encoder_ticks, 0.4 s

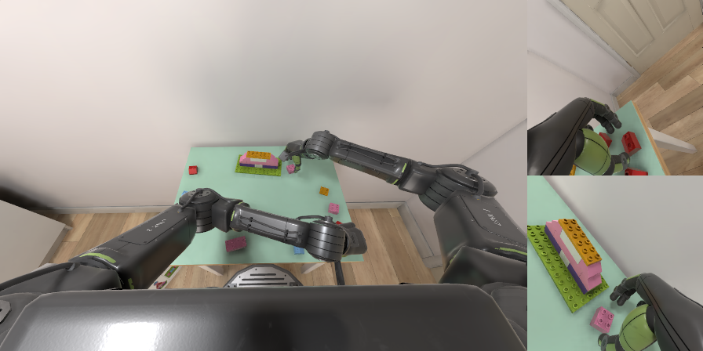R joints 61 39 -79 99 39 -60 48, 534 -125 797, 0 -2 -100, 95 31 -1, 52, tips 15 13 124, 24 81 126, 6 80 125, -10 40 65, -21 39 59. L joints 49 -9 -93 107 27 -74 25, 212 -224 803, 16 2 -99, -10 100 0, 37, tips 15 -21 125, 24 -73 125, 6 -73 125, -10 -40 66, -21 -39 59. Torso joints 388. Base. Head -1 55. Camera 94 -3 1346, 57 -1 -82, -2 -100 0
2739,2491,1153,3170,2493,1364,2599,52,15,13,124,24,81,126,6,80,125,-10,40,65,-21,39,59,2606,1951,985,3262,2357,1205,2328,37,15,-21,125,24,-73,125,6,-73,125,-10,-40,66,-21,-39,59,388,0,0,2048,2037,2674

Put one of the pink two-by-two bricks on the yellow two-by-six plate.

2733,2487,1136,3155,2478,1386,2609,54,15,13,124,23,82,126,6,81,125,-10,40,66,-21,39,60,2604,1952,984,3260,2355,1208,2328,38,15,-21,125,24,-73,126,6,-73,125,-10,-40,66,-21,-39,59,390,0,0,2048,2036,2673
